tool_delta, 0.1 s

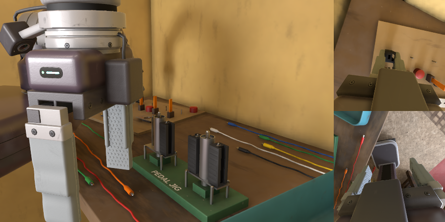R -70 134 257, 0 100 0, -29 0 -96, 94. L -122 225 1236, 30 90 31, 73 0 -69, 22. Base. Camera 304, 0 25 97, 100 1 0

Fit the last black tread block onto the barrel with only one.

R500500500500500500500 L512501473500500500478 B500500500
